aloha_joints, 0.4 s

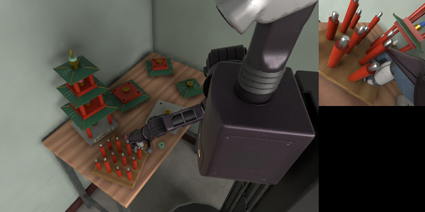R joints -16 30 -20 109 -6 -55 49, 350 -214 821, 0 0 -100, 98 -21 0, 18, tips 13 24 105, 20 54 106, 5 55 105, -8 34 55, -18 33 50. Torso joints 820. Base. Camera 171 329 1703, 10 -67 -74, -99 -14 0
[-0.281, 0.521, -0.348, 1.895, -0.112, -0.964, 0.855, 0.22, 0.013, 0.024, 0.105, 0.020, 0.054, 0.106, 0.005, 0.055, 0.105, -0.008, 0.034, 0.055, -0.018, 0.033, 0.050, 0.820, 0.000, 0.000, 0.000]

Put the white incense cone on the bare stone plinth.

[-0.315, 0.559, -0.314, 1.996, -0.088, -1.028, 0.874, 0.01, 0.014, 0.032, 0.103, 0.019, 0.049, 0.104, 0.005, 0.053, 0.104, -0.008, 0.034, 0.052, -0.017, 0.033, 0.047, 0.819, 0.000, 0.000, 0.000]
